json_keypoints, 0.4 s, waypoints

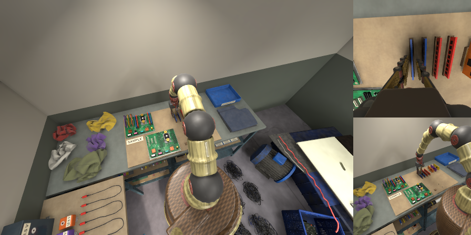R 635 -316 55, 0 0 -100, -36 -93 0, 22. Base. Camera 38 140 1045, 46 -37 -81, -63 -78 0
{"arm": {"points": [634.8, -315.9, 175.1, 642.7, -296.0, 55.2, 627.7, -335.0, 55.0]}, "base": [0.0, 0.0, 0.000]}

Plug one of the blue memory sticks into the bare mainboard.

{"arm": {"points": [636.1, -316.4, 172.0, 638.9, -306.4, 52.0, 631.7, -325.1, 51.9]}, "base": [-0.1, -1.0, 0.000]}
